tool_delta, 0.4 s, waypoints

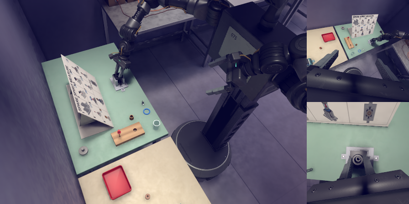R -164 1070 955, -28 92 -25, -67 0 74, 29. L 244 584 518, -64 73 23, 17 -16 97, 110. Base. Camera 1162, 5 82 57, 100 -6 0

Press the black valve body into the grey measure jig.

R498501502501499500471 L500500500 B500500500
